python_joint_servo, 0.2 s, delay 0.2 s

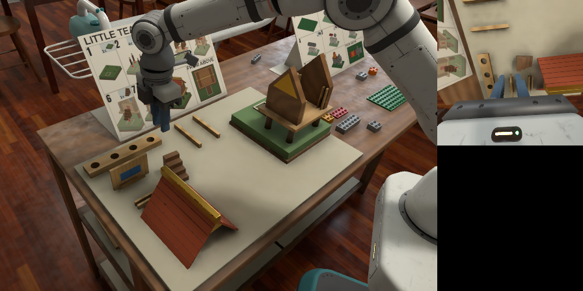R joints -6 43 73 0 64 -59, 707 69 152, 0 0 -100, -90 43 0, 23. Torso joints 464. Base. Camera 346 620 651, 27 -71 -66, -92 -40 5
arm.servo_j([-0.105, 0.750, 1.267, 0.002, 1.125, -1.024])
arm.gripper.move(0.023)
torso.move(0.464)
base.move(0.000, 0.000, 0.000)

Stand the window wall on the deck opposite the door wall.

arm.servo_j([-0.208, 0.920, 1.023, 0.006, 1.196, -0.923])
